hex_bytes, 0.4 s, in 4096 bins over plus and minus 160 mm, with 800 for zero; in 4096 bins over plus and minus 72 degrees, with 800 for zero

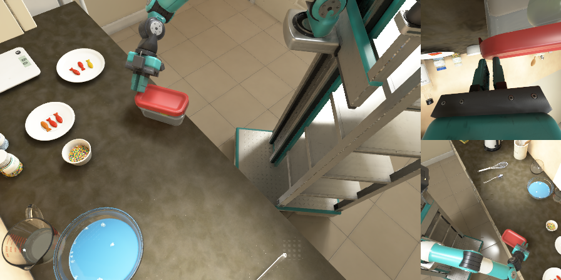R -177 688 563, -21 57 -80, 95 -6 -29, 11. Camera 1696, 7 87 48, 100 -8 0

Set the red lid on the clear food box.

7E185185680C8257F2FFF
